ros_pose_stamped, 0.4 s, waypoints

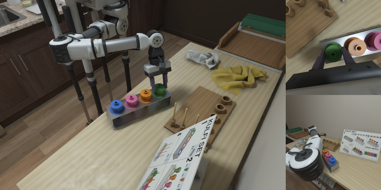R 617 -106 967, 27 -13 -95, -41 -91 1, 50. Base. Camera 970 -626 1553, -46 53 -71, 76 65 -2
pose: {position: {x: 0.6171, y: -0.1061, z: 0.9666}, orientation: {x: 0.966, y: -0.207, z: 0.148, w: 0.037}}
gripper: {position: 0.0502}
base: {forward: 0.0000, left: 0.0000, turn_left: 0.000}

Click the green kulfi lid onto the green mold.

pose: {position: {x: 0.6180, y: -0.1056, z: 0.9592}, orientation: {x: 0.966, y: -0.206, z: 0.149, w: 0.037}}
gripper: {position: 0.0609}
base: {forward: -0.0001, left: 0.0001, turn_left: 0.000}
